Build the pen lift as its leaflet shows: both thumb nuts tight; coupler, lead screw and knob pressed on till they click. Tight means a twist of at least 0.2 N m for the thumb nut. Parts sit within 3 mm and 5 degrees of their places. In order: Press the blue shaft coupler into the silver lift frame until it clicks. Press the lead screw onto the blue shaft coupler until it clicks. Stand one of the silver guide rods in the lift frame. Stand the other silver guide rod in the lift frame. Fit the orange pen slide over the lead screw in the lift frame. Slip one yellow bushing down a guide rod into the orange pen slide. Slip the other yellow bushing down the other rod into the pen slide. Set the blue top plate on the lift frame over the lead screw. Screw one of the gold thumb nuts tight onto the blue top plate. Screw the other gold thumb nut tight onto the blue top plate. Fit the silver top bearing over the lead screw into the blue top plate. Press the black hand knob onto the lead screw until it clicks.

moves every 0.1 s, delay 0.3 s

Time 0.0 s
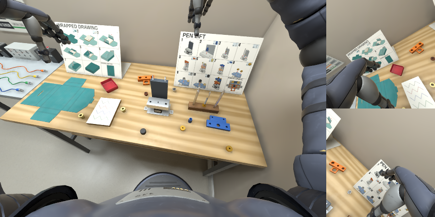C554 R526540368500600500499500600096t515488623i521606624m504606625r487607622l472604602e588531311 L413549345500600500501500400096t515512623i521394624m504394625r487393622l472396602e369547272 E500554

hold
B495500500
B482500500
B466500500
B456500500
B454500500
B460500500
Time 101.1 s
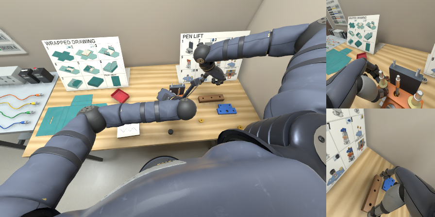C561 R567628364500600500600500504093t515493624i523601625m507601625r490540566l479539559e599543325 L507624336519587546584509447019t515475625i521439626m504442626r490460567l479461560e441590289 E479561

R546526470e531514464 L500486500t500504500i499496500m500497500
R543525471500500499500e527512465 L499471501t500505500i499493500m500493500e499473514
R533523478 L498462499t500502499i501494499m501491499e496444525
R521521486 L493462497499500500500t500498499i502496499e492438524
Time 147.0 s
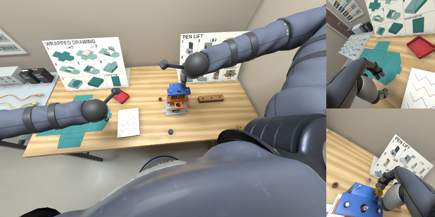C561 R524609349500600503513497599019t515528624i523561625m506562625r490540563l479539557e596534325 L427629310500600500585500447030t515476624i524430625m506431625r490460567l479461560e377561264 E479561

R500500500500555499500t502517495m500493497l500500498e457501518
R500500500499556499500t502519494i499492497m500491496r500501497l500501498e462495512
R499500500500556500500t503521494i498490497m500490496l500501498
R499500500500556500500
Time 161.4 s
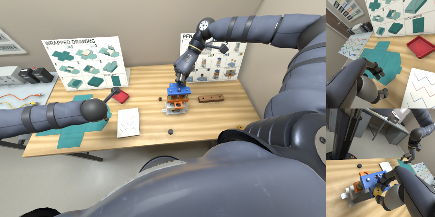C561 R524609349498600498431497428014t509531623i524560626m506559625r490542556l478542551e599541325 L427628310500600500585500447030t515476624i524430625m506431625r490460567l479461560e377560263 E479561

R500500499500511500500
R501499499500513500500
R501499498500510500500t514532487i496481492
hold
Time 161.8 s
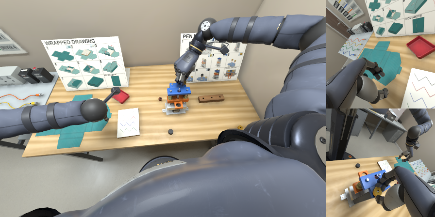C561 R524609349498600498425497433014t510531623i524560626m506559625r490543556l478542551e600541323 L427628310500600500585500447030t515476624i524430625m506431625r490460567l479461560e377560263 E479561

Rt516532486
R500499499500501500500
hold
hold
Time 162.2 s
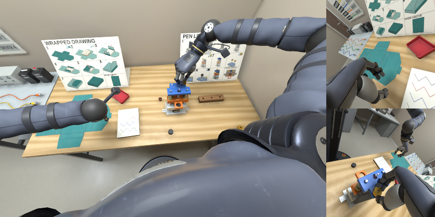C561 R524609349498600498419497442014t509531623i524560626m506559625r490543556l478542551e603542321 L427628310500600500585500447030t515476624i524430625m506431625r490460567l479461560e377560263 E479561

R500500498500506500500
R500500498500511500500t516533485i496480491
R501499498500513500500
R500499498500512500500
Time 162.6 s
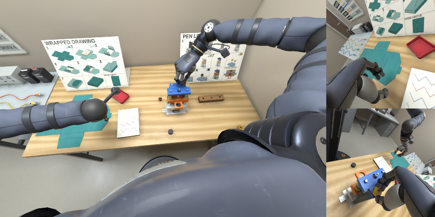C561 R524609349498600498418497443014t511530624i524561626m506558625r490543556l478542551e603542321 L427628310500600500585500447030t515476624i524430625m506431625r490460567l479461560e377560263 E479561

R500500498500507500500
R500499498500503500500
hold
Rt517534485
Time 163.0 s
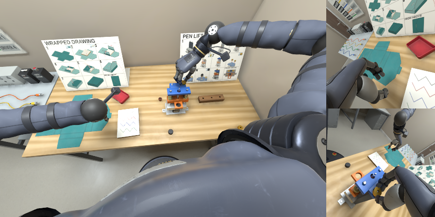C561 R524609349497600499409497458015t511530624i521561626m506558624r490543556l478542551e607542318 L427628310500600500585500447030t515476624i524430625m506431625r490460567l479461560e377560263 E479561

Rt514526491i499484494m500491496
Rt505509498i500494499m500497499
R500500498500500500500t500499500i500501500m500501500
Rt500498500i499502500m500502500
R500500499500497500500t501497500i499504500m500503500
R500500500500485500500t501497500i499504500m500504500
R500500500500472500500t504496500i501506500m500508500r500499502l501498502
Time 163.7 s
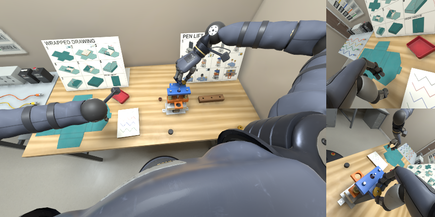C561 R524609349497600499409497458017t510528624i522562626m506559625r490543556l478542551e607542318 L427628310500600500585500447030t515476624i524430625m506431625r490460567l479461560e377560263 E479561

R499500501500461500500t504498500i502504499r500498506l500499503e468494525
R498500501500456500500t503500500r500499505l501498506
R499499501500471500500t502501500l500499503
Rr500500502
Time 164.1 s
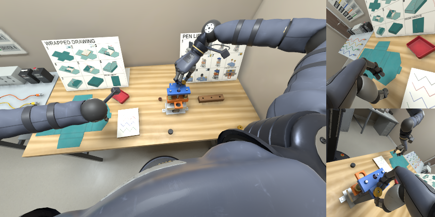C560 R524609349497600498421497439026t511524624i521567626m506564625r490543557l478541551e602542322 L426628310500600501585500447030t515476624i524430625m506431625r490460567l479461560e377560264 E479561

R501499500500499499500r500500502l500500502
Rr500500502
R500500500r500500502
Rt500503500i500497500m501497500r500499503l501499502
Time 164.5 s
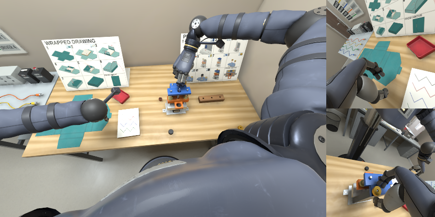C561 R524609349498600497453497412030t515524624i523569625m506569625r490541562l478540556e593541329 L427628310500600500585500447030t515476624i524430625m506431625r490460567l479461560e378560263 E479561

Rt500504500i500496500m501496500r500499502
Rm500496500
Rt500504500i500496500m500496500
Rt500499500i500496500m500496500
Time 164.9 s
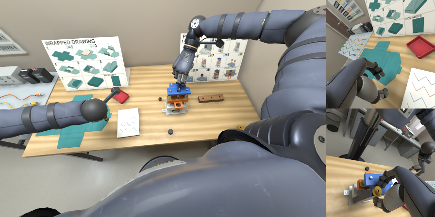C561 R524609349499600497453497412029t515525624i523569625m506568625r490541565l478539558e592541329 L427628310500600500585500447030t515476624i524430625m506431625r490460567l479461560e377560263 E479561

Rm500496500
Ri500501500m500496500
Rm500495500
Rt501501500i500499500m499500500
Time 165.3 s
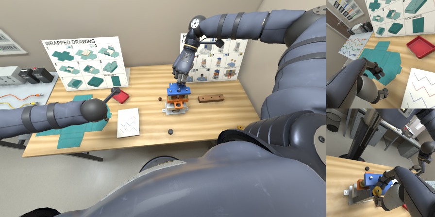C561 R524609349499600497453497412021t514528624i523564625m507563625r490540566l479538559e592541329 L426628310500600500585500447030t515476624i524430625m506431625r490460567l479461560e377560263 E479561

Rt501511498i500494499m499496498r500500499l500501499
Rt502516496i499491498m499493496r500500497l501500497
Rt502516495i499491497l501500497
Rt502518494i498490496m500492496r500500497l501500497
Rt503521493i498488496m500491496r500500497l501500497
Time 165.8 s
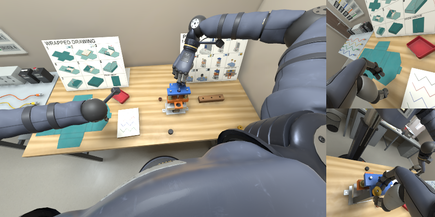C561 R524609349499600497453497412019t515528624i524564625m506560625r490540566l479539559e592541329 L427628310500600500585500447030t515476624i524430625m506431625r490460567l479461560e377560264 E479561

Rm500490496
Rt504522493i498487496m500489496r500500497l500500498
Rt504523492l500501498
Rt504524491i498486495m500489495r500501497
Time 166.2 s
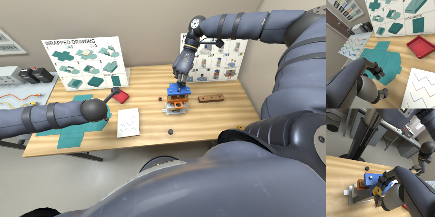C561 R524609349499600497453497412016t514530623i524563625m506559624r490540561l480539555e592541329 L427628310500600500585500447030t515476624i524430625m506431625r490460567l479461560e377560263 E479561

R501500499t504526490
R501500499500501500500t505529488i497484494m499487493r500501498l500501499
R501500499500508500500t505531488i497483494m499486493
R501500499500515500500r500501498l500501499
R502500498500517500500t507530487l500501499
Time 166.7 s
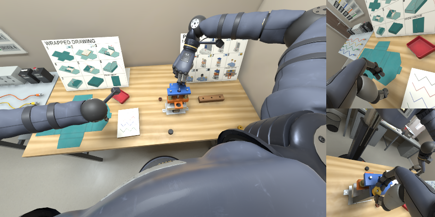C561 R523609349499600497453497412015t514530624i524562625m507558625r490541558l479540553e592541329 L427628310500600500585500447030t515476624i524430625m506431625r490460567l479461560e377560263 E479561

R502500498500517500500
R502500498500511500500t510531487r499502499
hold
Rt513531487m498485492
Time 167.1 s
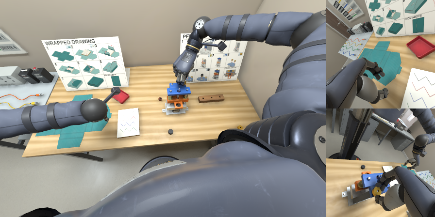C561 R523609349498600498438497422015t511530623i524561625m507559625r490542556l478541551e597541326 L427628310500600500585500447030t515476624i524430625m506431625r490460567l479461560e377560263 E479561

hold
R501500499500501500500
R501500498500506500500t515531487
R501500498500511500500
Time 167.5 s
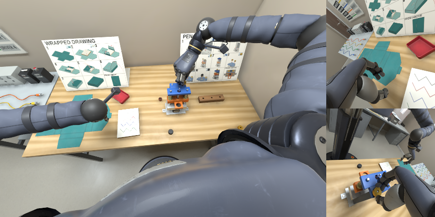C561 R524609349498600498431497428014t509531623i525560625m507559625r490543556l478542551e599541324 L427628310500600500585500447030t515476624i524430625m506431625r490460567l479461560e377560263 E479561

R501500498500512500500
R501500498500512500500t516531487i496483493m500488494
R502500497499508499500
Ri496482492m501493496
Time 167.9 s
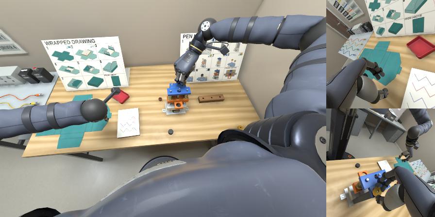C561 R524609349497600498425497434013t509531623i525561625m505557624r490543556l478542551e601541323 L427628310500600500585500447030t515476624i524430625m506431625r490460567l479461560e377560263 E479561

Rt516529486i496480491m501496498
R502499495500500500500
hold
Rt512522492i496484494m500497499
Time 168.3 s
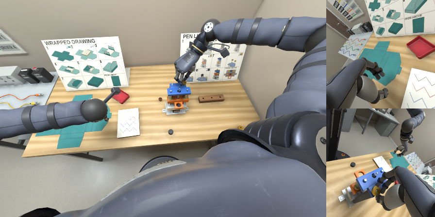C561 R524609349498600498418497443010t510533623i525562625m504552622r490543556l478542551e603542321 L427628310500600500585500447030t515476624i524430625m506431625r490460567l479461560e377560263 E479561

R502493494t504508498i498494498m500499499
R502486494t500499500i500501500m500501500
R503483494t500498500i500502500m500502500
R502485497t499490501i501509501m500509501r500499502l500499501
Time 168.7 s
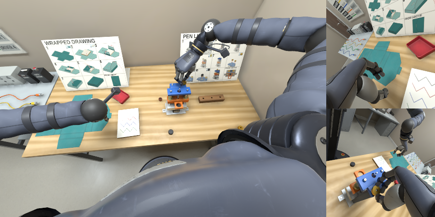C561 R523609349497600499418497443010t511533623i526562625m506553622r490543556l478542551e604542321 L427628310500600500585500447030t515476624i524430625m506431625r490460567l479461560e378560263 E479561

R500492500t501490501i499508500m500514502r500498504l500499503
Rt502492501m501513502r501496505l500499503
Rt502496501i499503500m501509502r500499506l501499506
Rt502498501r500500504l500500504
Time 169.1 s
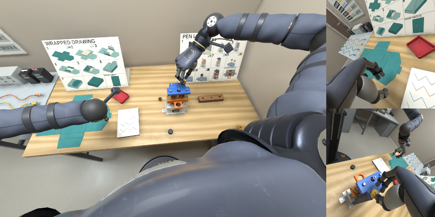C560 R524603349497600499418497443015t512531623i525565625m506556623r490543556l478541551e604540321 L426628310500600501585500447030t515476624i524430625m506431625r490460567l479461560e377560264 E479561

Rt501501501m500501501r500500505l501499505
Rt501506500i499499500m500498500r500500503l501499502
R500502500500499500500t500501500m500499500l501499502
R500504501i500499500
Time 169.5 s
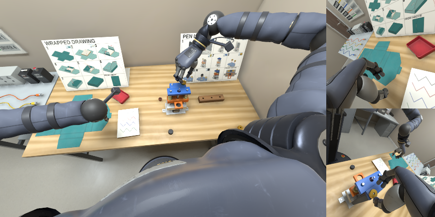C561 R524602348498600498418497443032t514523624i524570625m506570625r490541563l478540557e604540320 L427628310500600500585500447030t515476624i524430625m506431625r490460567l479461560e377560263 E479561

R500505501500497500500t500498500
R500506500500490500500
R500508499500482500500
R500511500500474500500
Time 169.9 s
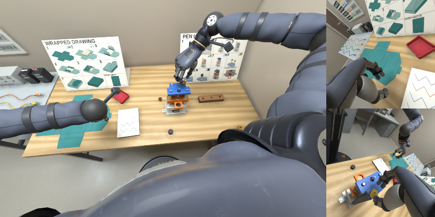C561 R524603349498600498419497442029t515525624i523569625m506569625r490540566l479539560e604540320 L427628310500600500585500447030t515476624i524430625m506431625r490460567l479461560e377560263 E479561

R500511501500471500500e475500518
R499507501500482500500e482497512
R500502500500494499500e495498503
hold
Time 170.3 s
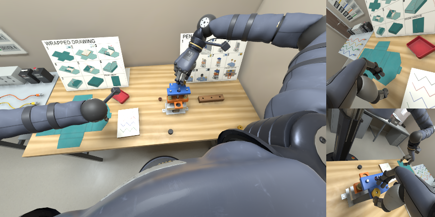C561 R524607349498600498437497423029t515525624i524569625m506569625r490540566l479539560e598541325 L426628310500600500585500447030t515476624i524430625m506431625r490460567l479461560e377560264 E479561

hold
Rt500504500i500497500m500496500
R499500500t500505500i500496500m500495500
Ri500496500m500495500
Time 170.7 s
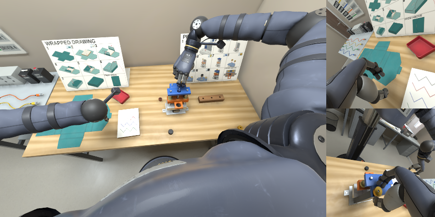C561 R524609349499600497451497413029t515525624i524569625m506569625r490540566l479539560e594541328 L427628310500600500585500447030t515476624i524430625m506431625r490460567l479461560e377560264 E479561

Rt500499500i500496500m500495500
Rt500499500i500496500m500495500
Ri500496500m500500499
Ri500496500m500501499
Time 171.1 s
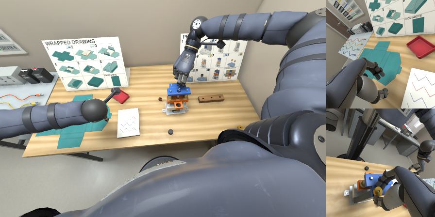C561 R524609349499600497450497413023t515528624i524566625m506565625r490540566l479539560e594541328 L427628310500600500585500447030t515476624i524430625m506431625r490460567l479461560e377560263 E479561

Ri500496500
Rt501513497i499495498m499493498r500500499l500500499
Rt502524492i498491496m499488496r500500497l500500497
Rt503530489i497487495m499486495l501500497
Rt502523492i498489496m500490496r500500497
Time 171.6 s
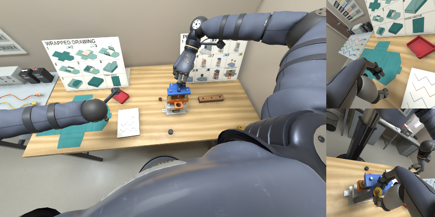C561 R524609349499600497450497413021t515526625i524562626m507564625r490540566l479539560e594541328 L427628310500600500585500447030t515476624i524430625m506431625r490460567l479461560e377560264 E479561

R500500500500501501500r500500497l501501497
hold
Rm500489495r500500497l500500498
Rr500500497l500500498
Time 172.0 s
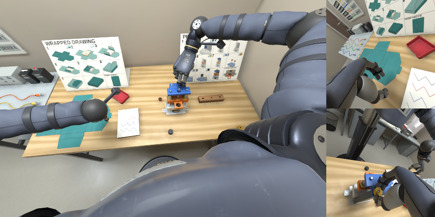C561 R524609349499600497450497413017t516530624i524561625m506561625r490540563l479539557e594541328 L426628310500600500585500447030t515476624i524430625m506431625r490460567l479461560e377560263 E479561

hold
R501500499500501500500
R501500499500508500500t501522492r500501498l500501499
R500500500500515500500
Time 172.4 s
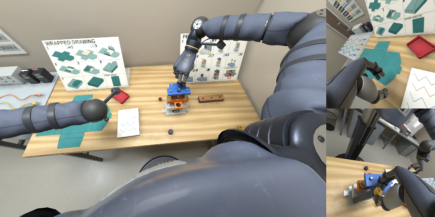C561 R524609349498600497449497414017t516529624i524561625m507561625r490540559l479539554e594541328 L427628310500600500585500447030t515476624i524430625m506431625r490460567l479461560e377560264 E479561

R500500499500517500500l500501499
R500500500500516500500r499501499l500501499
R500500500500510500500t505525491i497489496m499487494
R499500500500504500500t507528489i497488495m498485493r500501499
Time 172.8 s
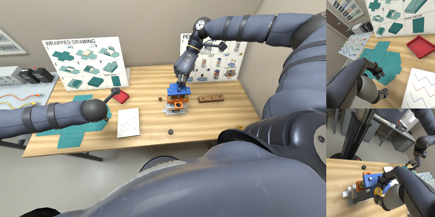C561 R524609349498600498442497418017t514529624i524561625m507561625r490541558l479540552e597542326 L427628310500600500585500447030t515476624i524430625m506431625r490460567l479461560e377560263 E479561

Rt509531488i497486495m498483492r500502499
Rt509531487
R499499500500501500500
R499500501500505500500t510531487
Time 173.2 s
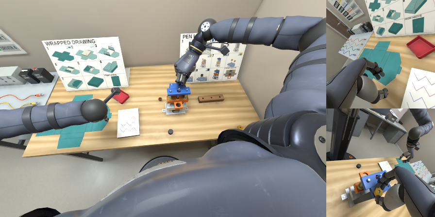C561 R524609349498600498428497431016t511530624i524560624m507562625r490542556l478541551e600542324 L426628310500600500585500447030t515476624i524430625m506431625r490460567l479461560e377560264 E479561

R499500500500510500500
R499500500500513500500
R499500501500512500500
R499500501500508500500
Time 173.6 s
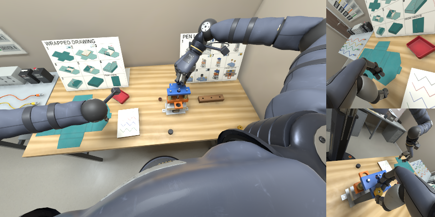C561 R524609349498600498426497433015t511530623i524560625m505561625r490543556l478541551e601542323 L426628310500600500585500447030t515476624i524430625m506431625r490460567l479461560e377560263 E479561

Rt513531487i497486494
hold
hold
R500499500501506500500t513531487i496485493
